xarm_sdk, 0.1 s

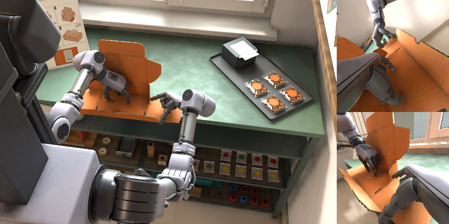R 607 -156 820, -20 68 -71, 91 40 12, 71, tips 15 -12 123, 26 105 125, 5 43 74, -11 40 66, -27 37 60. L 645 18 817, 6 -1 -100, -4 100 -1, 46, tips 15 -3 124, 24 -85 125, 5 -43 73, -11 -41 64, -27 -38 58. Base. Camera -281 -364 1866, 64 12 -76, 16 -99 -2
right.set_servo_cartesian([607.3, -155.8, 819.9, 170.6, -44.2, 120.2])
right.set_gripper_position(630)
right.move_thumb(15.1, -12.0, 122.5)
right.move_index(25.9, 105.0, 124.6)
right.move_middle(5.0, 43.5, 74.3)
right.move_ring(-11.3, 40.1, 66.4)
right.move_little(-26.9, 37.1, 60.2)
left.set_servo_cartesian([644.7, 18.4, 817.2, -179.4, 3.5, -177.9])
left.set_gripper_position(409)
left.move_thumb(14.8, -3.1, 124.3)
left.move_index(24.0, -85.0, 125.2)
left.move_middle(5.0, -43.4, 72.6)
left.move_ring(-11.4, -40.6, 64.3)
left.move_little(-27.1, -37.7, 58.1)
base.move(0.0, 0.0, 0.0)

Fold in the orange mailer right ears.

right.set_servo_cartesian([595.6, -149.9, 817.8, 170.3, -44.4, 114.1])
right.set_gripper_position(615)
right.move_thumb(15.0, -12.6, 122.4)
right.move_index(26.1, 101.8, 124.8)
right.move_middle(5.0, 43.8, 74.9)
right.move_ring(-11.2, 40.1, 66.3)
right.move_little(-26.8, 37.1, 60.1)
left.set_servo_cartesian([638.1, 20.7, 799.4, -179.7, 3.0, -177.7])
left.set_gripper_position(393)
left.move_thumb(14.7, -6.3, 124.3)
left.move_index(24.0, -86.2, 125.6)
left.move_middle(5.0, -43.4, 72.0)
left.move_ring(-11.4, -40.6, 64.4)
left.move_little(-27.2, -37.9, 58.0)
base.move(0.1, 0.0, 0.0)
